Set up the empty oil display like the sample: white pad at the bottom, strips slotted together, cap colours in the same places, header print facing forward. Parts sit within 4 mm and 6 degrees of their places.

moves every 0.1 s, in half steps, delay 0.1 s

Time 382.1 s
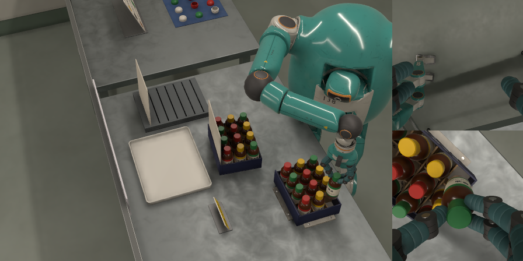C549 R593859512500600500589501454015t500483645i512515647m488515646e533800555 L724835533500600500492500400090t500554646i512447647m488447647e750784603

R500514500
hold
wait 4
R498498501
hold
hold
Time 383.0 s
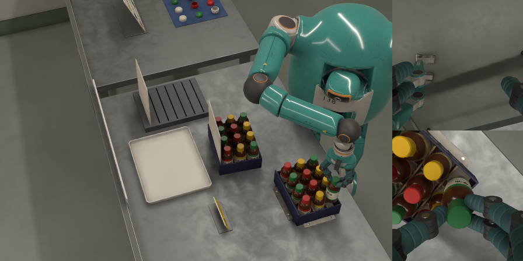C549 R593863512500600500589500454015t500483645i512515647m488515646e533803555 L724835533500600500492500400090t500554646i512447647m488447647e750784603

R499510498502500499500
R501518497505500496500
R501524497
R500526500
R500536500
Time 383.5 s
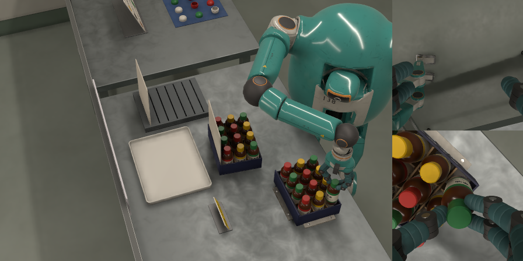C549 R593867511502600502589499454015t500483645i512515647m488515646e532805555 L724835533500600500492500400090t500554646i512447647m488447647e750784603

R500546500
R500548500
R500542500
R500526500
Rt500512495i500489496m500491497
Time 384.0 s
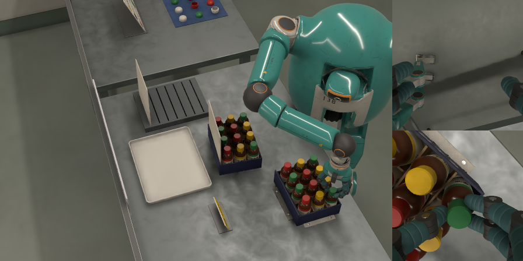C549 R593878511502600502589500454015t500483645i512515647m488515646e533811554 L724835533500600500492500400090t500554646i512447647m488447647e750784603

Rt500504499i500496499m500497499
Rt500499500i500501500m500501500
Rt500498500i500502500m500502500
Rt500497500i500503500m500503500
Rt500496500i500504500m500504500
Rt500493500i500509500m500508500
Rt500496500i500507500m500506500
